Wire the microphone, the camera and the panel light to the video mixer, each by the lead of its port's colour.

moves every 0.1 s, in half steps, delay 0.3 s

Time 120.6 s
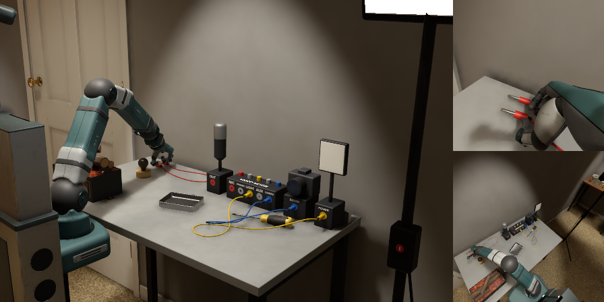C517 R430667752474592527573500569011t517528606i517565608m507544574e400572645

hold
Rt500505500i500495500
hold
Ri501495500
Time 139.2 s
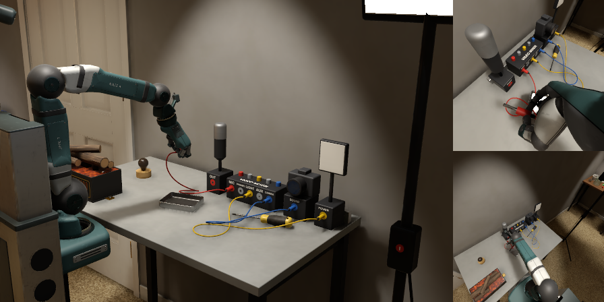C517 R458630665479578559571553455001t517535606i519557608m506545563e377556592

R547590517509516496500
R536572517
R526552515503504497500t504518489
R517532511
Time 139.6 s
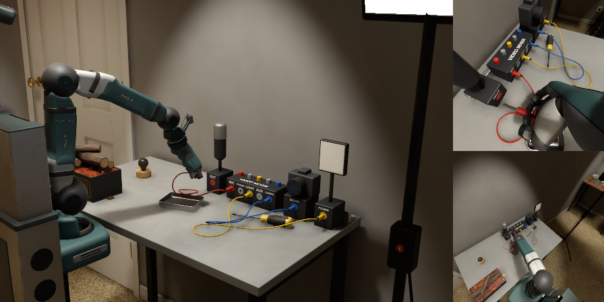C517 R470647663491575566563556446001t517535606i519557608m506545563e386556599

R509520506t503515492i502487492m500501499
R505508503t502510495i501490494m500501498
Rt502508496i501492496
R502500500
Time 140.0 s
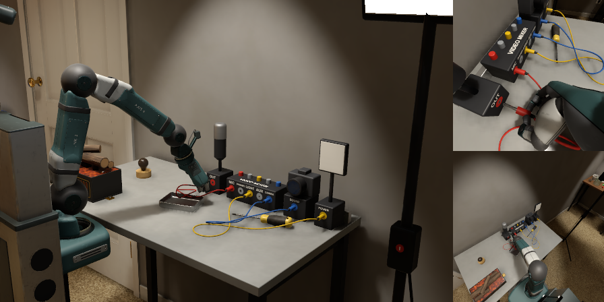C517 R476659667495573569561556445001t518535606i519557608m506545563e396557605

Rm500500501
hold
hold
R505502503503498495500
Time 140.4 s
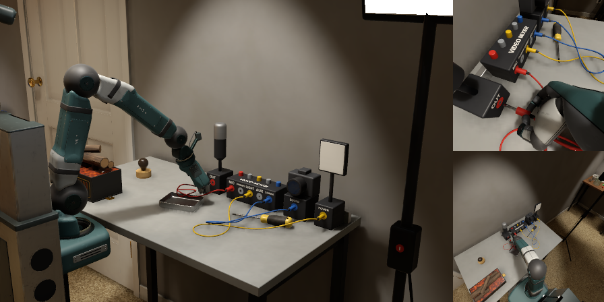C517 R476660668495572569561556445002t519534606i518557608m506546561e397557606

R509504506506498491500
R510504508
R508502509502500498500
R506502507
